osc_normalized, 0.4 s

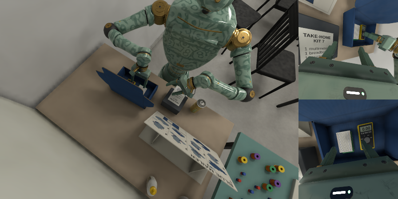R 458 -213 113, 34 -1 -94, -7 -100 -1, 78. L 429 -4 147, 24 -68 -70, -26 -74 62, 67. Base. Camera 828 -41 897, -35 -8 -93, -38 92 7

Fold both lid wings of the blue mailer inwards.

[-0.047, -0.566, 0.068, 0.093, 0.135, 0.323, -0.42, 0.212, -0.037, 0.059, 0.006, -0.279, -0.402, -0.11, 0.000, 0.000, 0.000]
